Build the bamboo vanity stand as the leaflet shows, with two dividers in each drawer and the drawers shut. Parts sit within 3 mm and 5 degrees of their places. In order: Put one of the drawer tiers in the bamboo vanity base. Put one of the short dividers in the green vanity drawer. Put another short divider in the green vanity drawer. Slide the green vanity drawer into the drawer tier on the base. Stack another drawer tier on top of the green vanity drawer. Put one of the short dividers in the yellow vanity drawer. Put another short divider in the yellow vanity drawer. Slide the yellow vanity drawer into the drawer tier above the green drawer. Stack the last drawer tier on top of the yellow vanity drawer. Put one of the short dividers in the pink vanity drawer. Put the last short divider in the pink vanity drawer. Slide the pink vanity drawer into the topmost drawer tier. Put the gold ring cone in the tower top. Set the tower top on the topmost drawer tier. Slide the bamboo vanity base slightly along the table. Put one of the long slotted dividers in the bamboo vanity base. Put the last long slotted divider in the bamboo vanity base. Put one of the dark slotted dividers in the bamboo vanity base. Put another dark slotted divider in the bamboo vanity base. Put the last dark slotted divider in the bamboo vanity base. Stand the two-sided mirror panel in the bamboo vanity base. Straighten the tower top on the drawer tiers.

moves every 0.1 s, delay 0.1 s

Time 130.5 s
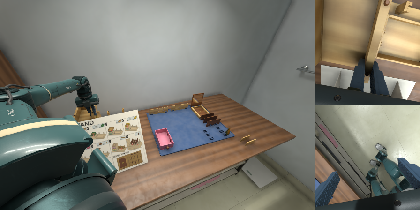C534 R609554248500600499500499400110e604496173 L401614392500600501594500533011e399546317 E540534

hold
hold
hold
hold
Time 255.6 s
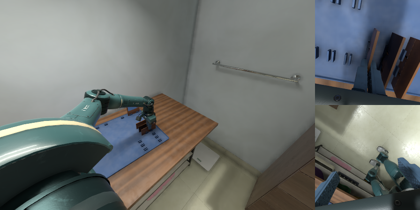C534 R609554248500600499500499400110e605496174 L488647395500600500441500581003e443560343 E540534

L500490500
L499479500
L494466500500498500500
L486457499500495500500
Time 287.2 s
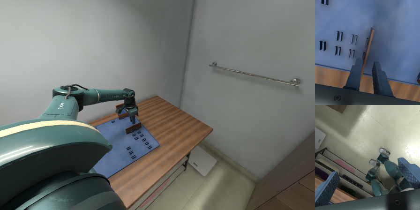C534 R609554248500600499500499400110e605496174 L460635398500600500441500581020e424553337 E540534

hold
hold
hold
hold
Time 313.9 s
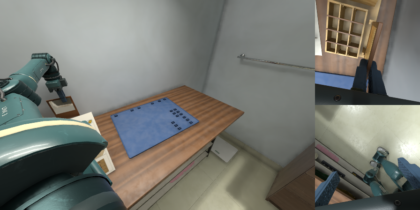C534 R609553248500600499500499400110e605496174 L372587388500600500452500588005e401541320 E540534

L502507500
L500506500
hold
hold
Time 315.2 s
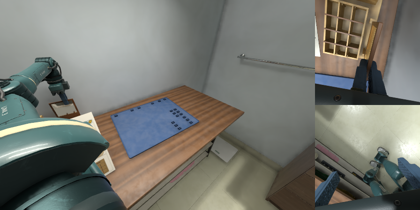C534 R609553248500600499500499400110e605496174 L372591388500600500452500588005e400542319 E540534

L500505500
L500505500
L501505500
L500505500
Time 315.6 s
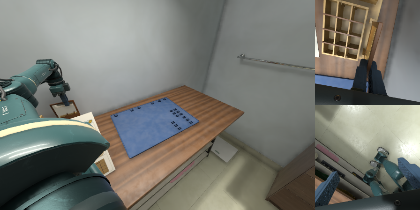C534 R609553248500600499500499400110e605496174 L372594388500600500452500588005e400542318 E540534

L500505499
L500505499
L500505500
L500505500
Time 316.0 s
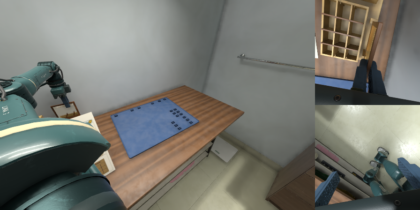C534 R609553248500600499500499400110e605496174 L372596388500600500452500588006e400542318 E540534

L501505500
L500504500
L500504500
L500505500
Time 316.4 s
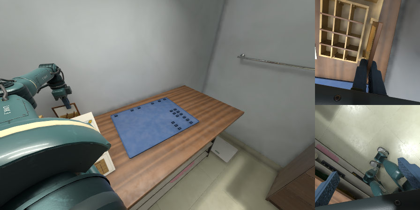C534 R609553248500600499500499400110e605496174 L372598388500600500452500588005e400542318 E540534

L500505500
L500505500
L500505500
L500505500
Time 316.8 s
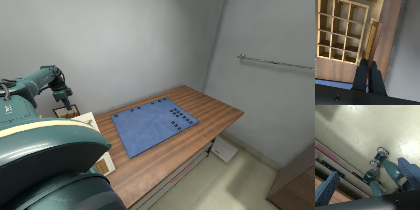C534 R609553248500600499500499400110e605496174 L373601388500600500452500588005e400542318 E540534

L500505500
L500505500
L500505500
L500505500
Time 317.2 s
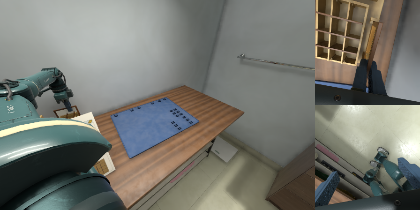C534 R609553248500600499500499400110e605496174 L372603388500600500452500588005e401543319 E540534

L500505499
L500504499
L500504500
L500505500
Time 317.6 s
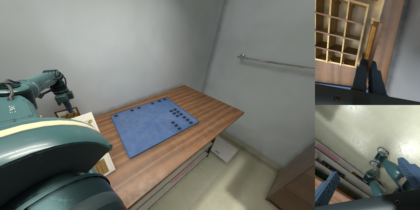C534 R609553248500600499500499400110e605496174 L372606388500600500452500588005e401543319 E540534

L500505500
L500505500
L500505500
L500505500
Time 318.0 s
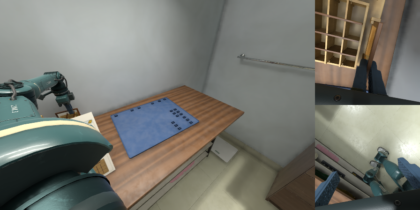C534 R609553248500600499500499400110e605496174 L372608388500600500452500588005e401543319 E540534

L500505500
L500504500
L500502500
hold
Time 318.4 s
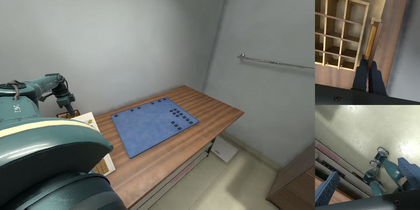C533 R609553248500600499500499400110e605496174 L372610388500600500452500588006e401543320 E540534

hold
L500500500
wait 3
L500501500500500500518
hold
hold
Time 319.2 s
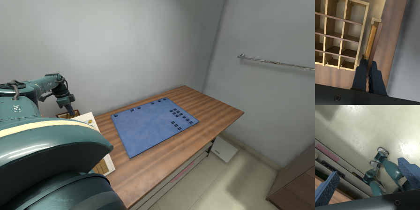C534 R609553248500600499500499400110e605496174 L372610388500600500452500588015e401543320 E540534

hold
L500499500
L500490500
L501479500
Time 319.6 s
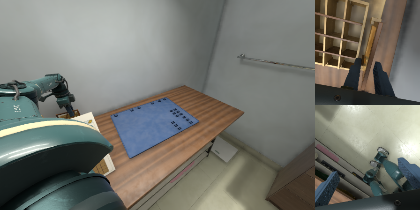C534 R609553248500600499500499400110e605496174 L372609388500600500452500588023e401543319 E540534

L506467497500501500500
L513457493499501501500
L523460487499501503500
L533472481498501505500
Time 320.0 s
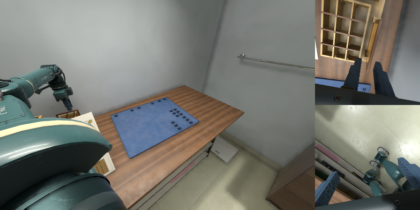C534 R609553248500600499500499400110e605496174 L377594386499600500453500588023e396539312 E540534

L540479476497501505500e486493475
L544480474496502505500
L544481474496502505500
L539483477497501505500
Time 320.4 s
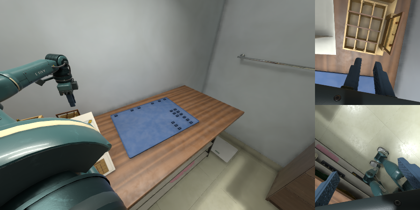C534 R609553248500600499500499400110e605496174 L394583376490599496456499590023e391536303 E540534

L531487482497501503500
L522491488497501502500
L513495493e501495501
L506498496e500493498
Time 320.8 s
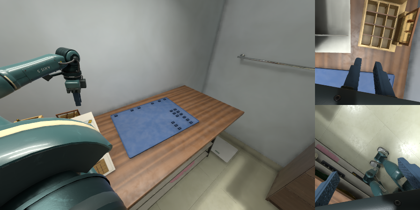C534 R609553248500600499500499400110e605495174 L406578369485599493457499590023e391534302 E540534

L502500498e500497499
L500501500500500500500
hold
L496501499500497500497
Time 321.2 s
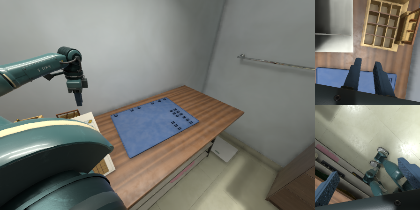C534 R609553248500600499500499400110e605496174 L407578369485599493457500590023e391533302 E540534

L489502496501490499500
L479505493501481498500
L469507491502472498500
L461509489503466498500
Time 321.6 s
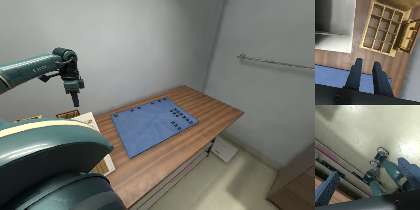C534 R609553248500600499500499400110e605496174 L400579366488599491439500579020e389532297 E540534

L456509488504462497500e493501480
L454509487504460498500e494503482
L454510487504460499500e495502485
L454510488504460499500
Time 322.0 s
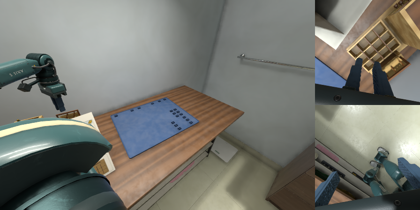C534 R609554248500600499500499400110e605495174 L380584361497600492405499532020e386532289 E540534

L453510488505460500500
L455510489504462501500
L459508490504465501500
L469511492503473501500
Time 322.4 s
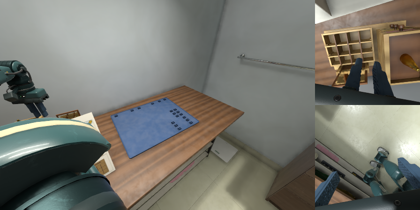C533 R609554248500600499500499400110e605496174 L360589356500600498404500472020e385533286 E540534

L482517495502485500500e499509498
L493519499501494500500e499509501
L498514500e499506502
L500508500
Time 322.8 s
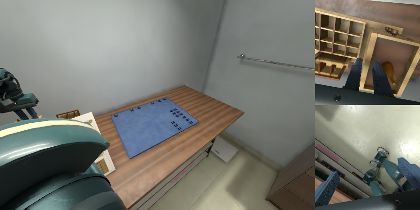C534 R609553248500600499500499400110e605496174 L353595354501600501412501452020e385536286 E540534

hold
hold
L500500500
hold
L500503500
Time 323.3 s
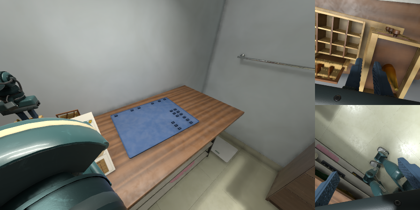C534 R609553248500600499500499400110e605496174 L353596354500600501412501453020e385536286 E540534

L500509500
L500512500
L500512500
L500509500
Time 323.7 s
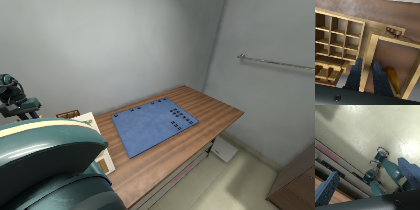C534 R609553248500600499500499400110e605496174 L353600354500600501412501453020e385537286 E540534

hold
L500501500
hold
hold
L500500500500500500479
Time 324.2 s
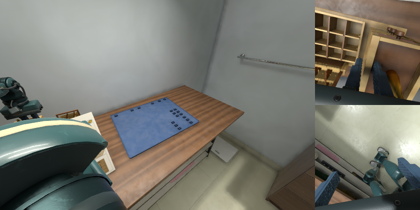C534 R609553248500600499500499400110e605496174 L353602354500600501412501453020e385538286 E540534

hold
hold
hold
hold
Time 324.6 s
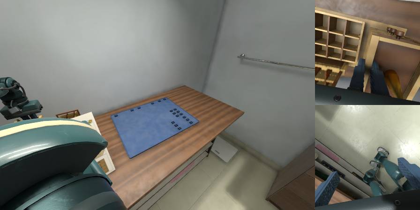C534 R609553248500600499500499400110e605496174 L353602354500600501412500453011e385538286 E540534

L500500499
L500500498
L499500498
hold
hold
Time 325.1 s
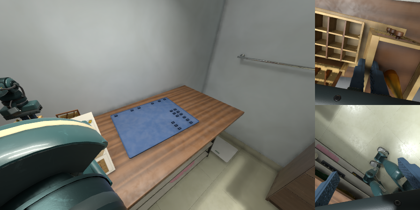C534 R609553248500600499500499400110e605496174 L353602354500600501412501453011e385538286 E540534

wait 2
L500500499500500500511
hold
L500500500
hold
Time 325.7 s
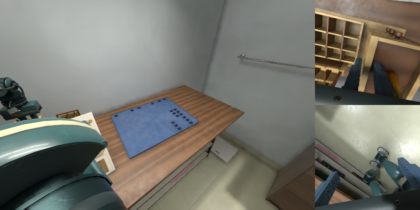C534 R609553248500600499500499400110e605496174 L353602353500600501412501453022e385538286 E540534

L500495501
L501484500
L509474501499507500500
L524470506498520500500e501490498
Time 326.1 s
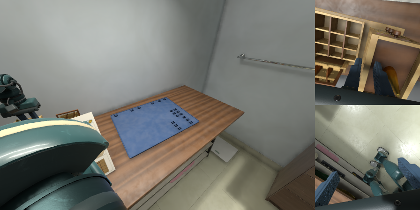C533 R609553248500600499500499400110e605496174 L356594354500600500408500461022e385535285 E540534

L538473510496532500500e501494503
L546481513495540500500
L551486514495544500500
L553488515495545501500
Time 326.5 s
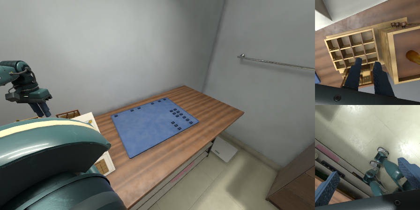C534 R609554248500600499500499400110e605496174 L374586359498600494401499513022e386532288 E540534

L552488515495544501500e505500518
L550488515495543502500e506502521
L546488514496540502500e506503519
L540490512497535502500
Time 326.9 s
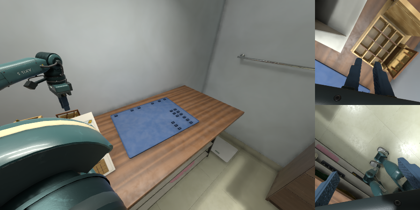C534 R609553248500600499500499400110e605496174 L396581365489599491430499571022e388532296 E540534

L531492510498528501500
L522495507498520501500
L513497504499512501500
L506499502
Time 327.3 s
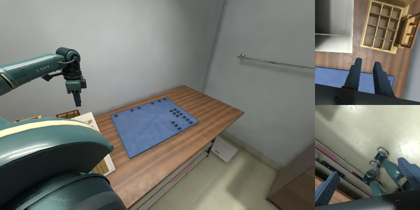C534 R609553248500600499500499400110e605496174 L406578368484599493457499590022e391533301 E540534

hold
hold
hold
hold
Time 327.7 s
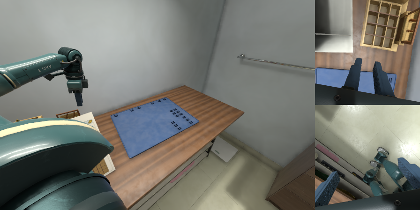C534 R609553248500600499500499400110e605496174 L407578369484599493457499590022e391533302 E540534

hold
hold
hold
hold
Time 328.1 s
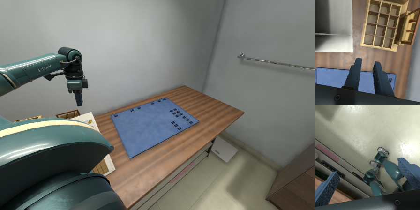C534 R609553248500600499500499400110e605496174 L407578369484599493457499590022e391533302 E540534

done
